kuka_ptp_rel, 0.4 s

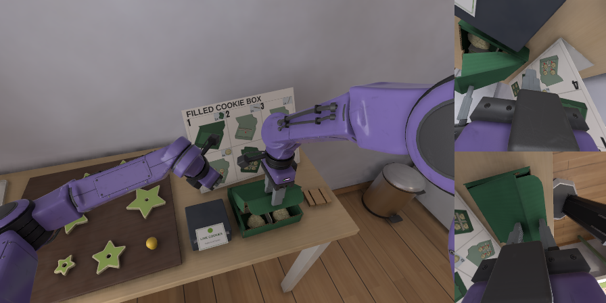R joints 142 -11 17 94 14 -62 109, 486 -92 152, -11 -4 -99, -93 -34 12, 36. L joints 64 42 111 110 36 86 -2, 537 77 126, 37 -30 -88, 65 76 1, 0. Torso joints 809. Base. Head 5 45. Camera 131 8 668, 70 6 -71, 9 -100 0

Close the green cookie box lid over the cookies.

R: PTP_REL {A1 0.12, A2 -0.03, A3 0.04, A4 0.16, A5 -0.01, A6 0.11, A7 0.01}
R: GRIP(36.2)
L: PTP_REL {A1 2.84, A2 -15.31, A3 -2.27, A4 -26.27, A5 13.13, A6 -3.98, A7 -31.41}
L: GRIP(0.2)
